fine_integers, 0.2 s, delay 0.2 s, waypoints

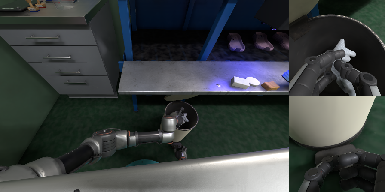R 310 -323 31, 74 -12 -67, -16 -99 0, 0, tips 0 1 144, 23 11 108, 0 12 108, -23 11 108. L 447 -303 349, 43 -60 -67, -81 -59 0, 0, tips 0 3 141, 23 6 142, 0 -13 149, -23 3 143. Base. Head -6 53. Camera 123 -6 1062, 61 -6 -79, -10 -100 0
30990,-32350,3105,27975,-2211,12539,0,0,76,14410,2303,1120,10841,0,1170,10839,-2303,1121,10841,44689,-30311,34916,22946,-11664,10156,0,0,328,14127,2303,612,14248,0,-1264,14860,-2303,295,14263,0,0,0,-995,9181

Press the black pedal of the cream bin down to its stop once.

30891,-32476,2352,28098,-2242,12319,41,0,-789,14887,2303,1132,10834,0,1217,10881,-2303,1133,10833,44666,-30389,35725,22953,-11676,10132,7018,0,4500,14482,2303,-3966,14692,0,-4275,14663,-2303,-4286,14701,-2,-43,0,-1082,9197
